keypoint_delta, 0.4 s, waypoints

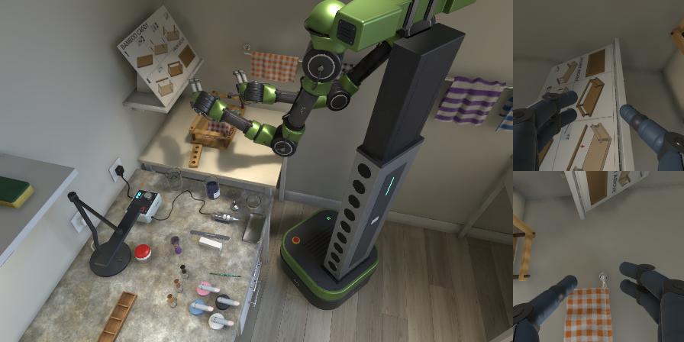R -83 856 1371, -35 0 94, -1 -100 0, 49, tips 0 -33 146, 12 32 147, -12 32 147. L -273 855 1302, -34 0 94, 0 100 0, 49, tips 0 34 145, 12 -32 147, -12 -32 147. Base. Camera 1219, 0 73 68, 100 0 0

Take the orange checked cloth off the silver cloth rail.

R499500499501505501501496501t500500500i500500500m500500500 L499500500501505499501496499t500500500i500500500m500500500 B443551361
